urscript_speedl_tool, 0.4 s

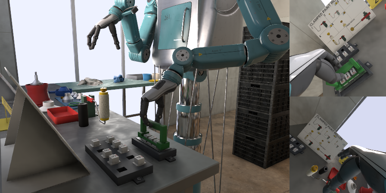R -166 -39 914, 0 100 0, -84 0 -55, 96, tips 15 -12 123, 21 106 124, 4 106 125. L 24 208 651, -2 100 1, 82 1 58, 16, tips 15 -31 124, 21 -61 126, 4 -62 125. Base. Camera 303, 0 19 98, 100 0 0

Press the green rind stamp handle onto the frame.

speedl(in_tool([0.000, 0.000, 0.000, 0.00, 0.00, 0.00]), a=5) # right
rq_move(0) # right
set_thumb([0.000, 0.000, 0.000]) # right
set_index([0.000, 0.000, 0.000]) # right
set_middle([0.000, 0.000, 0.000]) # right
speedl(in_tool([0.000, 0.000, 0.016, 0.00, 0.00, 0.00]), a=5) # left
rq_move(255) # left
set_thumb([0.014, -0.069, -0.051]) # left
set_index([-0.002, 0.049, -0.032]) # left
set_middle([0.001, 0.023, -0.013]) # left
set_base([0.000, 0.000, 0.000])
